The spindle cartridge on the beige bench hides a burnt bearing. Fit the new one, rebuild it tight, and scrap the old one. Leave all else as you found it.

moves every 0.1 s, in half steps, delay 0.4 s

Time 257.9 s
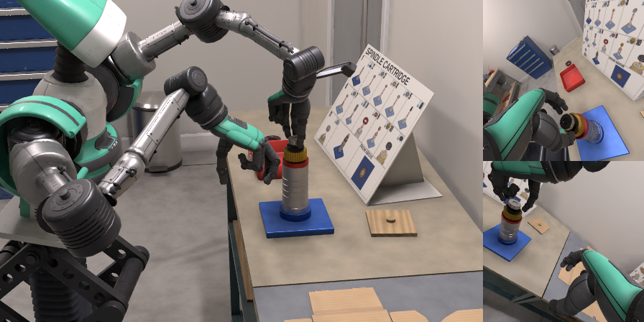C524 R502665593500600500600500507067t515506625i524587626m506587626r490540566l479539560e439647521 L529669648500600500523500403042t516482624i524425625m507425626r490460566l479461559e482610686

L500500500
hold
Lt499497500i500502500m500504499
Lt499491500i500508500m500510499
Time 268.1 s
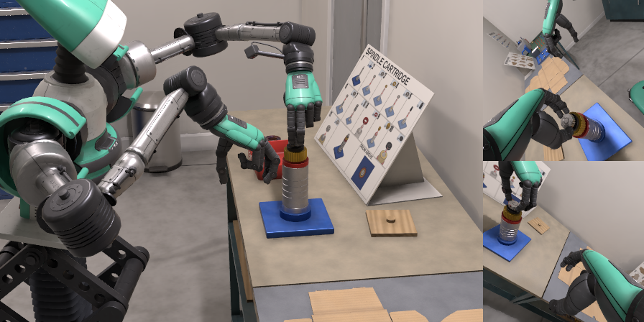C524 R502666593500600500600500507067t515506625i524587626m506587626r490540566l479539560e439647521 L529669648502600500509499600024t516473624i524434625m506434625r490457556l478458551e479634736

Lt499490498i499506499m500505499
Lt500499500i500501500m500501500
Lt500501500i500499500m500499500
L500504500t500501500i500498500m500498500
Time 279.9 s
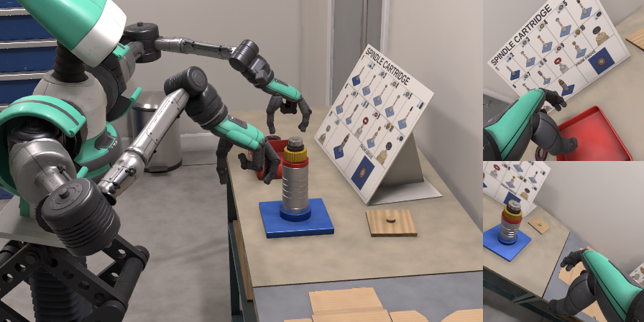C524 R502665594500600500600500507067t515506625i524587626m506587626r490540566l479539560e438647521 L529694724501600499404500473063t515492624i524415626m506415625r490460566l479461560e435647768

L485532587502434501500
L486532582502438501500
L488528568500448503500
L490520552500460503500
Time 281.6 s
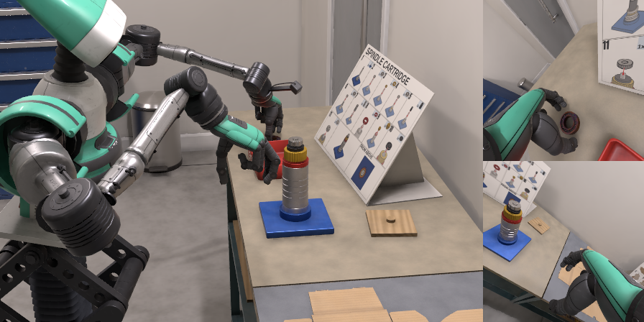C524 R502665594500600500600500507067t515506625i524587626m506587626r490540566l479539560e438647521 L522715763500600500471500404063t515492624i524415626m506415625r490460566l479461560e435649768

Lt500493501i500505500m500505501
Lt500487500i500511500m500511500
Lt500487500i500512500m500512500
Lt500489500i500512500m500512500
L500502500t500501500i500502500m500501500
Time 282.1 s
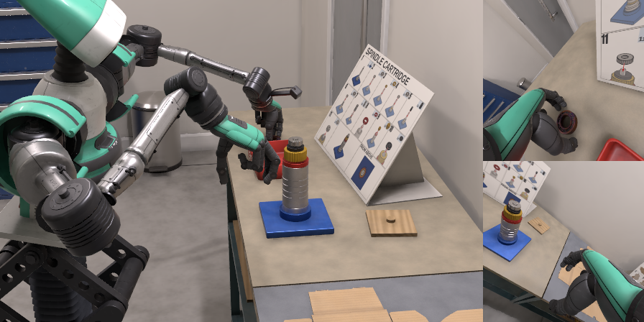C524 R502665594500600500600500507067t515506625i524587626m506587626r490540566l479539560e438646521 L522717763500600500471500404063t515492624i523414626m506414625r490460566l479461560e435649768

Lt500494499i500502499m500501499r500499499l500500499
Lt501485497i499505499m500504498r500500497l500500497
Lt501480496i499508499m500507498
Li499508498r500500497l501500497
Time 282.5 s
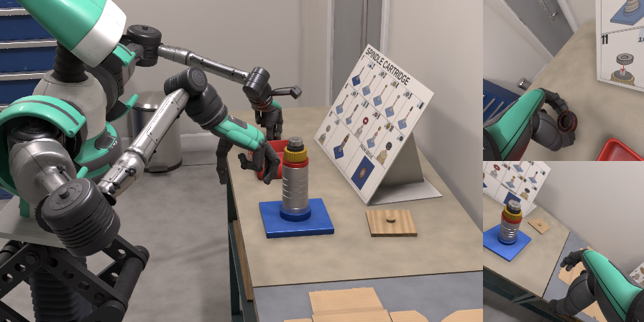C524 R502665593500600500600500507067t515506625i524587626m506587626r490540566l479539560e438646521 L522717763500600500471500404041t515482625i524426626m506425626r490460566l479461560e435649768

Lt501481496i499512498m500511498r500500497l501499497
Lr500500497
Lr500500497l500500498
Lt502480495r500500497l500500498
hold
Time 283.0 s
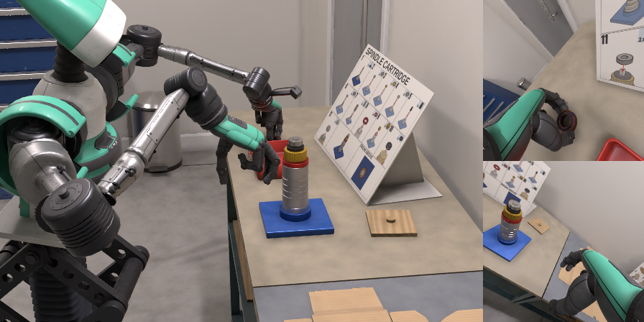C524 R502665593500600500600500507067t515506625i524587626m506587626r490540566l479539560e438647521 L522717763500600500471500404040t515480624i524425625m506425625r490460563l479461557e435649768

hold
L498480499r499499498l500499499
L498458499
L501446490
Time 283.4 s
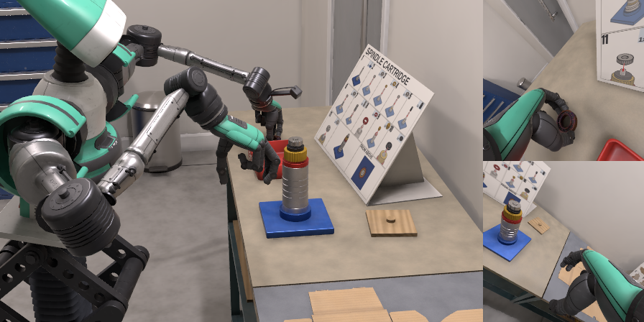C524 R502665594500600500600500507067t515506625i524587626m506587626r490540566l479539560e438646521 L522717763500600500471500404039t515480624i524426625m506426625r491460559l479461554e435649768

L500448479m500510497r500498499l500499499
L498462467500506500500
L499480457500512500500
L501486436500516500500
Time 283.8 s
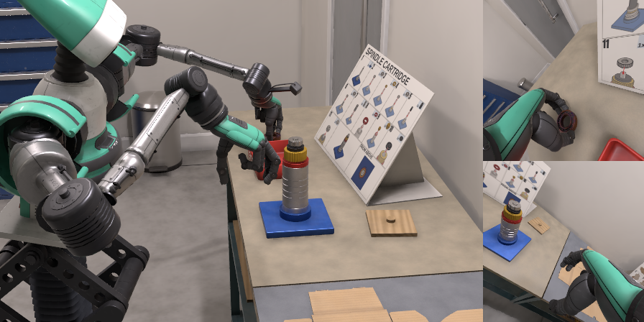C524 R502665594500600500600500507067t515506625i524587626m506587626r490540566l479539560e438647521 L522713763500600500471500404039t516480624i524426625m506426625r490460557l479460552e434649768

L500484416500518500500
L499482405500520500500
L499482405499520502500
L498484412499520502500
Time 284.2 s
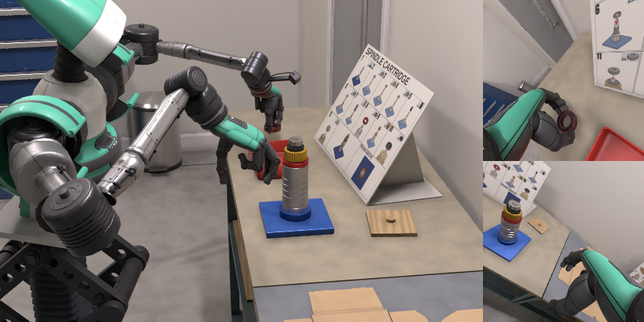C524 R502665594500600500600500507067t515506625i524587626m506587626r490540566l479539560e438646521 L522705756501600500467500406039t516480624i524426625m506426625r490458556l478459551e434648768

L499486423500518500500
L499492445500514500500
L500498466500510500500
L500510479500508500500e511492496
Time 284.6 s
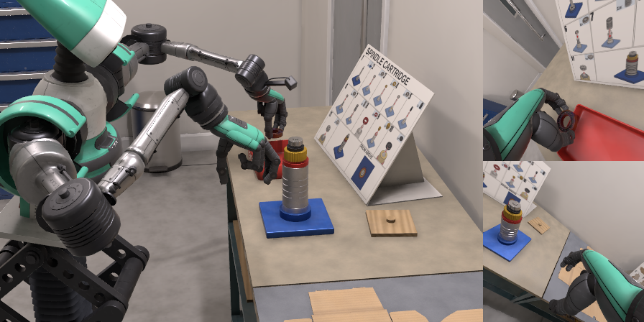C524 R502665593500600500600500507067t515506625i524587626m506587626r490540566l479539560e438646521 L522701737500600500454500411039t516480624i524426625m506426625r490458556l478459551e441648766

L500518484499506502500e508494496
L501512493
hold
hold
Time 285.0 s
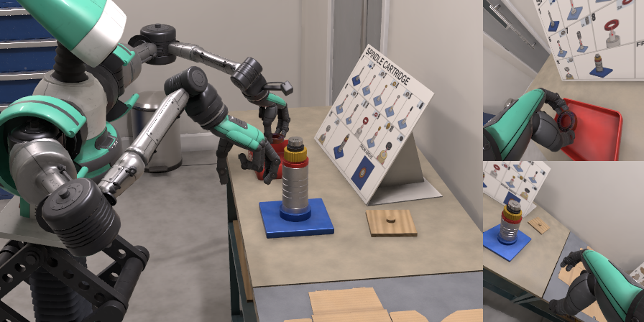C524 R502665594500600500600500507067t515506625i524587626m506587626r490540566l479539560e438646521 L522700724500600500444500417039t516480624i524426625m506426625r490458556l478459551e446648764

hold
L496522499
L494546498
L497556497
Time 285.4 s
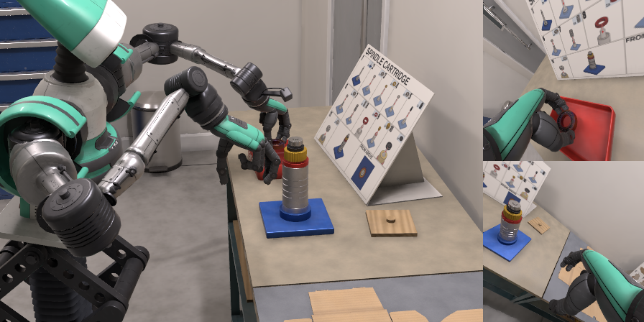C524 R502665594500600500600500507067t515506625i524587626m506587626r490540566l479539560e439647521 L522702722500600500442500419039t516480624i524426625m506426625r490458556l478459551e448647764

L500554500
L500540500
L498524499
L498510499501500498500
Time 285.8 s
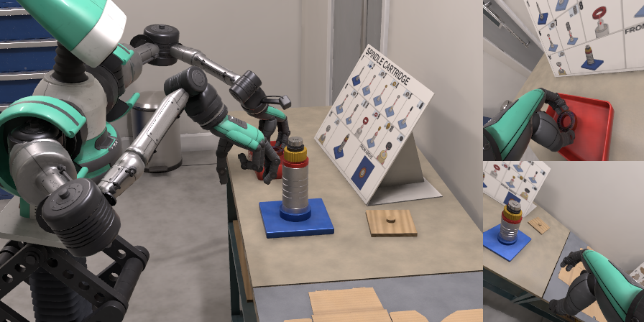C524 R502665594500600500600500507067t515506625i524587626m506587626r490540566l479539560e439647521 L521709722500600500442499418039t516480624i524426625m506426625r490458556l478459551e448648764

hold
L499506502
hold
Lt501485498i498508499m500508498
